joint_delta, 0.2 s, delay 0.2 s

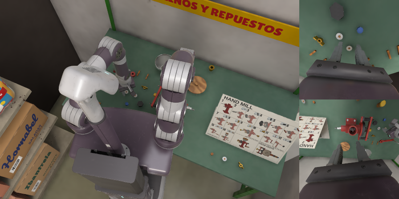R joints 5 6 -5 140 0 38 -5, 313 -216 380, 0 0 -100, 0 100 0, 43. L joints -17 50 36 92 -5 1 53, 372 89 64, 0 1 -100, -51 86 1, 41. Torso joints 817. Base. Camera -280 -221 1515, 39 11 -91, 18 -98 -4

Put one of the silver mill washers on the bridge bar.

R489497499502496501514500 L505504493510506492489500 B508463500
